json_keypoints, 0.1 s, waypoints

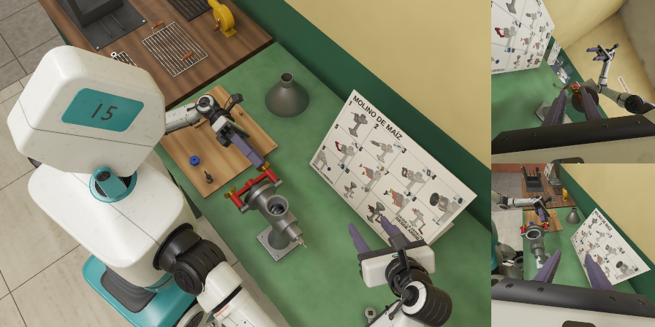R 341 -468 1156, 49 59 -64, 77 -64 0, 60. L 393 -125 993, -25 -97 0, -42 11 90, 36. Base. Camera -42 -536 2096, 33 36 -88, 62 -78 -9
{"right": {"points": [282.6, -538.5, 1233.3, 310.5, -442.0, 1156.5, 372.0, -493.3, 1156.1]}, "left": {"points": [422.4, -8.8, 992.6, 381.1, -122.1, 1018.1, 404.5, -128.2, 967.8]}, "base": [0.0, 0.0, 0.000]}

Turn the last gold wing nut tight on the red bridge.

{"right": {"points": [282.2, -538.3, 1233.8, 310.2, -441.9, 1156.8, 371.6, -493.1, 1156.6]}, "left": {"points": [403.0, -3.9, 968.6, 364.0, -117.7, 995.3, 379.6, -121.9, 941.9]}, "base": [-0.1, 0.0, 0.000]}
